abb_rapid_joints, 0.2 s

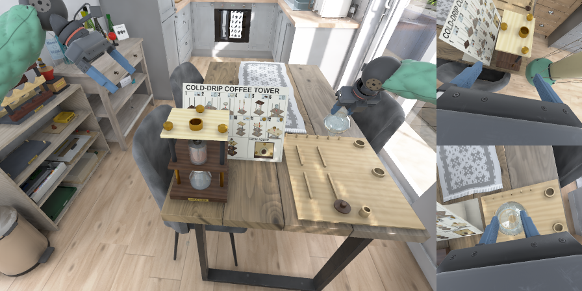R joints 106 77 -109 115 67 -66 54, 758 -509 234, 50 -9 -86, -18 -98 0, 45. L joints 65 46 -40 105 110 -96 -42, 735 200 397, -11 -63 -77, -99 17 0, 110. Torso joints 639. Base. Camera 146 -10 647, 75 -7 -66, -9 -100 0
T_ROB_R: MoveAbsJ [105.5,76.6,-108.7,114.6,67.2,-65.6,53.7], vmax, fine, tool0;
T_ROB_R: g_MoveTo 45.4;
T_ROB_L: MoveAbsJ [64.9,46.1,-39.6,104.5,109.6,-95.7,-41.7], vmax, fine, tool0;
T_ROB_L: g_MoveTo 109.7;
Set_torso [639.4];
Set_base [0.0,0.0,0.0];

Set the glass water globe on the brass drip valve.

T_ROB_R: MoveAbsJ [107.7,74.1,-108.6,118.1,67.6,-69.0,58.8], vmax, fine, tool0;
T_ROB_R: g_MoveTo 35.6;
T_ROB_L: MoveAbsJ [64.9,46.1,-39.6,104.6,109.6,-95.7,-41.7], vmax, fine, tool0;
